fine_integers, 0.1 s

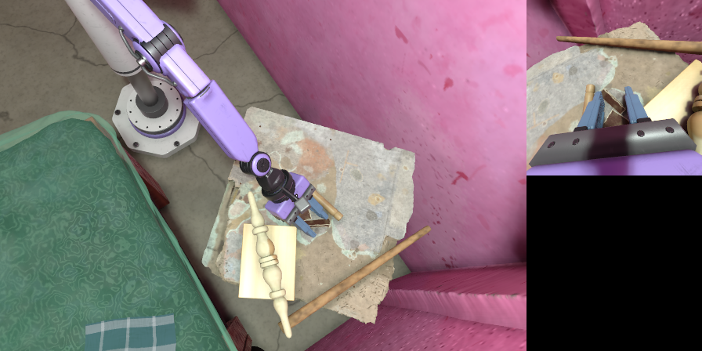R 434 651 731, 29 68 -67, 92 -40 0, 38. Camera 591 559 1639, -25 -4 -97, -21 98 1
43415,65077,73093,-21064,-13859,-9384,3822

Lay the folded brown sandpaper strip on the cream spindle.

43510,65102,71897,-21113,-13853,-9364,3823
